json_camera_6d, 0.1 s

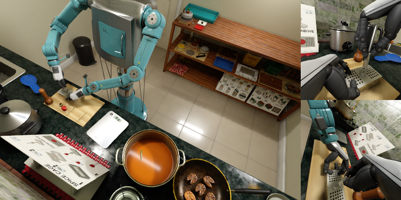R -568 -99 1090, -9 60 79, 28 78 -56, 2, tips 15 37 124, 24 54 126, 6 55 125. L -543 -34 1149, -66 1 76, 59 -61 53, 11, tips 18 -29 106, 18 -66 107, 6 -44 74. Base. Camera 1841, 9 -60 -80
{"right": {"position": [-0.568, -0.099, 1.090], "rotation": [0.955, -0.174, 0.240, 0.283, 0.778, -0.561], "gripper": 0.002, "thumb": [0.015, 0.037, 0.124], "index": [0.024, 0.054, 0.126], "middle": [0.006, 0.055, 0.125]}, "left": {"position": [-0.543, -0.034, 1.149], "rotation": [-0.466, -0.794, -0.391, 0.595, -0.608, 0.526], "gripper": 0.011, "thumb": [0.018, -0.029, 0.106], "index": [0.018, -0.066, 0.107], "middle": [0.006, -0.044, 0.074]}, "base": [0.000, 0.000, 0.000]}

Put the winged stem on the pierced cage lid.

{"right": {"position": [-0.568, -0.092, 1.097], "rotation": [0.955, -0.174, 0.239, 0.283, 0.774, -0.567], "gripper": 0.000, "thumb": [0.016, 0.047, 0.121], "index": [0.023, 0.049, 0.124], "middle": [0.006, 0.051, 0.123]}, "left": {"position": [-0.542, -0.031, 1.152], "rotation": [-0.471, -0.791, -0.390, 0.594, -0.612, 0.523], "gripper": 0.012, "thumb": [0.016, -0.028, 0.107], "index": [0.017, -0.066, 0.108], "middle": [0.006, -0.044, 0.074]}, "base": [0.000, 0.000, 0.000]}
